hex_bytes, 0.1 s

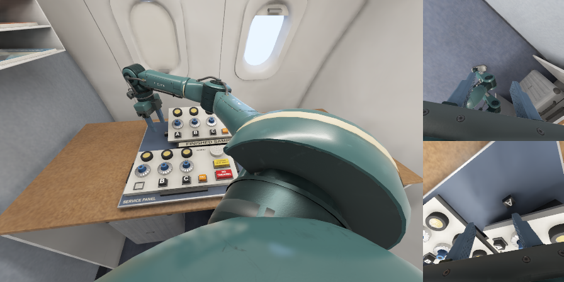R -237 362 514, 14 99 -4, 22 0 97, 63. L -417 280 -334, 0 100 0, -54 0 84, 60. Base. Head -57 42. Camera 476, 0 67 75, 100 0 0

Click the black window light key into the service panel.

7EF87D8617D27E77046E380080080080080080074F800800800800800
